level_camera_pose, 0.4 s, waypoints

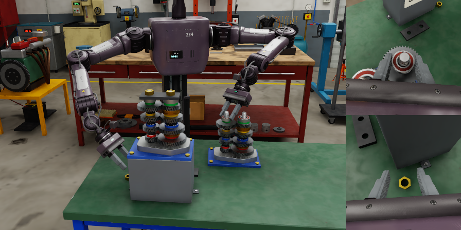R -193 647 1163, 65 71 -27, -38 0 -92, 49. L 217 516 1319, -51 68 -52, -71 0 70, 40. Base. Camera 719, -1 36 93, 100 2 0
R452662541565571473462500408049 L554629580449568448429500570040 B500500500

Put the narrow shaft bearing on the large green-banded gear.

L554629580449568448429500570057
